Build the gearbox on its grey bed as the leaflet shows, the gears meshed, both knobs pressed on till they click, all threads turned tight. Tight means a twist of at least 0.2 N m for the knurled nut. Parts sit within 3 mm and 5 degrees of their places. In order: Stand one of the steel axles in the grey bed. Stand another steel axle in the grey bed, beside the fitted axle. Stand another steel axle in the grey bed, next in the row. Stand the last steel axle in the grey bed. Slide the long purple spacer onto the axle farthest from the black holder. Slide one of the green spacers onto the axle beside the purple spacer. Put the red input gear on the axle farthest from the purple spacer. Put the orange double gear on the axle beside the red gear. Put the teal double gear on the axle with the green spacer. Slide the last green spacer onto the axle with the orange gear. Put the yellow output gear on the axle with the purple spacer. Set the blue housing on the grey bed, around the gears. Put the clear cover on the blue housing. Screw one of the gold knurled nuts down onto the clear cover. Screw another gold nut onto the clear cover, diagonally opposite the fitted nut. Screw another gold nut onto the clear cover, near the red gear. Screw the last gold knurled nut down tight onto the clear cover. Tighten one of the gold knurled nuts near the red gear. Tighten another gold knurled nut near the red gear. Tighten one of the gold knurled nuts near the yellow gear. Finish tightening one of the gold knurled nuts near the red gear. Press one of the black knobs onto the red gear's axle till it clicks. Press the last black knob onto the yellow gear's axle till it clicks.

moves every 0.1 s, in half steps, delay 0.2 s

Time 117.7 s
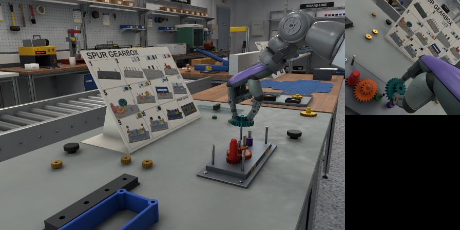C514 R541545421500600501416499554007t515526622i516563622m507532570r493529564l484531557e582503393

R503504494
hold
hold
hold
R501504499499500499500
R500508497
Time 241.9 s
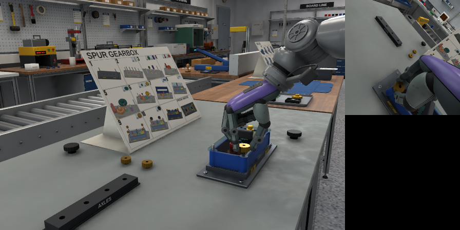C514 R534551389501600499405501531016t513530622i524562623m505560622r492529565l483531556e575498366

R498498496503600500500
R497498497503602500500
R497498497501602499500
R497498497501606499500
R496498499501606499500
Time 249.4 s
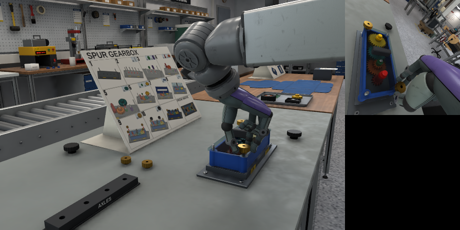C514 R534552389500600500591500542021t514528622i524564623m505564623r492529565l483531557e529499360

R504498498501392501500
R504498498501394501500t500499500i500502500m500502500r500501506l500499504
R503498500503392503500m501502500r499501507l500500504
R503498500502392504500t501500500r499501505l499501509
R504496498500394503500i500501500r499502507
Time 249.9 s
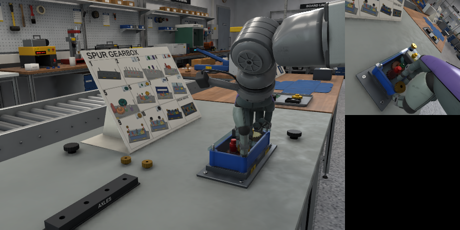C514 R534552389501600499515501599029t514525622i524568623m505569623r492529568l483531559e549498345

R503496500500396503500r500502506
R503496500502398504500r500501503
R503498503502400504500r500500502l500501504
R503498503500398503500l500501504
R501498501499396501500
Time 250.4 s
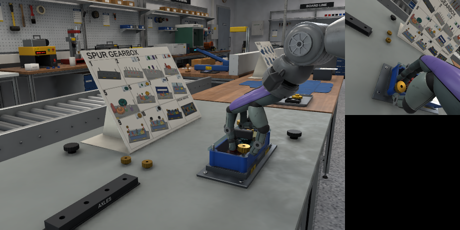C514 R534552388501600500427501569030t515525622i524570623m506570623r492531576l482532567e571498351

R501498501499392501500
R501498501497392503500
R501496501497392503500
R501496501497392500500
R500498500497392500500
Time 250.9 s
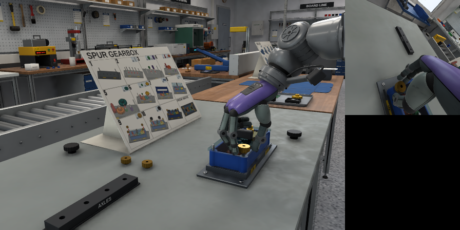C514 R535552388500600501402501479030t515525622i524570623m506570623r491531578l482533570e574499373

R500498500497392500500
R501496501497394500500t500502500i500498500m500498500
R501496501499392499500t500505500i500495500m500495500
R500498500499402499500m500495500
R500498500497440497500t500504500i500495500m500495500
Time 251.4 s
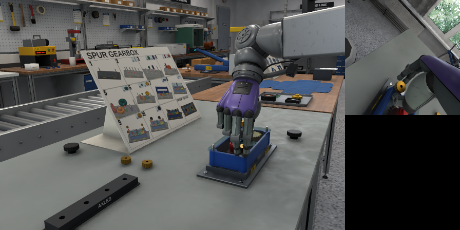C514 R535552389499600501463501407028t515526622i524569623m506569623r491531578l482533570e558499393

Rt500504500i500495499m500495500
Ri499500500m500497500
R501496499500500500500t500503499i499498500m500498499
R501498499500510500500t501510497i499495499m500495498r500499497l501499498
R503498500500548500500t501513495i499492498m499493497r500499496l501499496
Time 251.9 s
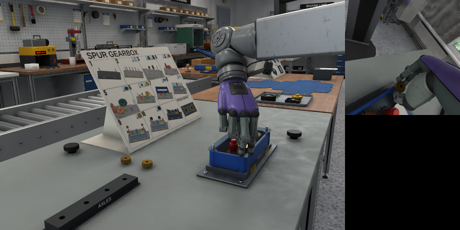C514 R534552389500600500499500400020t515530622i524565623m506564624r491531578l482533570e546499396

R503498500500588500500r500499496l502499496
R503498500500604500500t502515495i498491498m499492497r500499496l502500496
R501498499501610501500t502516495i498490498m500491497r500499496l502500496
R501496499501610501500r500499496l501499496
R503496500500608503500m500493497r500499496l500499496
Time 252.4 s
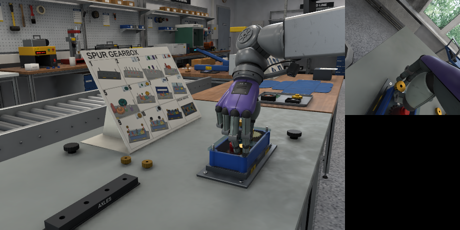C514 R534552389501600500440500420017t515531621i524564623m506562623r492530574l483531565e558499393

R503498500500610503500r500499496l500499496
R501498499501608501500r500499496
R501498499503610500500r500499496l501500498
R501498499503610500500
R503498500503606500500r500500497l500501499
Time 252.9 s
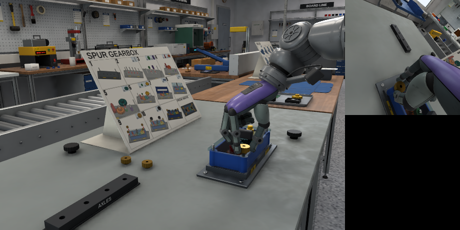C514 R534552389501600499400501508017t515531622i524563623m506562623r492528568l483530559e574499372

R503498500503604500500
R501498499503602500500
R501498499503600500500r500501498
R501498499503602500500
R500496500501606499500
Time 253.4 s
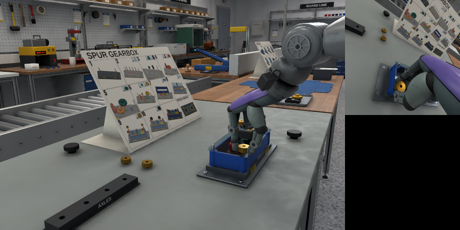C514 R534552388500600499450501586017t515531622i524563623m506562623r492528566l483531557e569498350

R501496501501608499500t502516494m500492497r500500498
R501498501501610499500
R501498501500610497500
R501496501500610497500
R501496501500608497500
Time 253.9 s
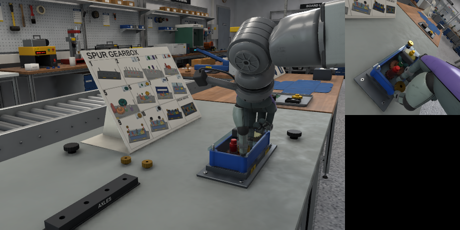C514 R534552389498600500544501590017t515531622i524563623m506562623r492528565l483531557e548498345

R501496501500610497500
R501496501497610497500
R501496501497604497500t502514495i499493498m500493497
R503496500499566499500t501506498i500497499m500497499r500500499
R503498500499512499500t500499500i499500500m500500499r500500501
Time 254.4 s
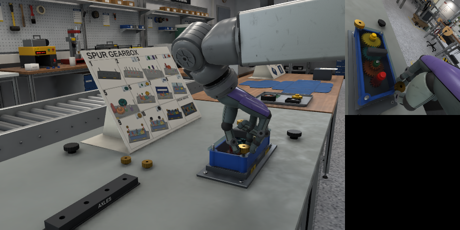C514 R534552389499600501599501511017t514531622i524563623m506562623r492528565l483531557e528499362

R503498500499458499500i500501500m500501500r499500500
R503498500500418500500t500499500r500500499
R503498500500398500500t500499500i500501500m500501500r500500499
R501496499500392500500t500498500i500502500m500502500
R501496499501392501500t500495500i500506500m500505500r500500502l500500502
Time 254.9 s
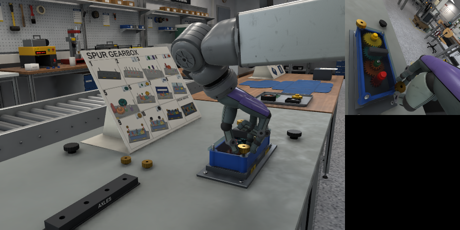C514 R534552389500600500595500532021t514529622i524564623m506565623r492528565l483531557e528499362

R504496498501392501500t500496500r499501505l500499505
R504498498501392501500t501498500r499501506l499500509
R503498500501392501500l500500506
R503498500501392501500r500501503
R503498500502392504500r500501503l501500505
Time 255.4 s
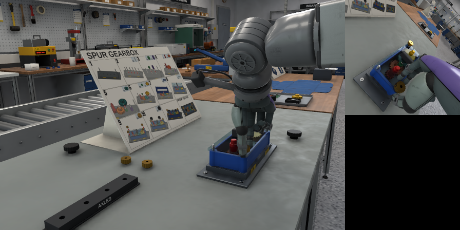C514 R534552388501600499525501597030t515525622i524570623m506569623r492529571l482531563e547499346

R503498500502396504500r500501503
R504496501502396504500r500501503
R504496501500398503500r500501503l500501502
R503496503500398503500
R501498501500396503500l500501501
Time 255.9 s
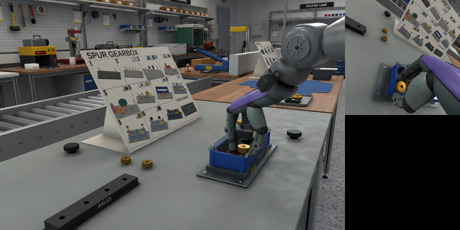C514 R534552388501600500434501575030t515525622i524570623m506570623r492531576l483530568e569498349

R501498501500394503500l500501502
R501498501499392501500
R501496501497394503500
R501496501496394502500
R501498501497392500500
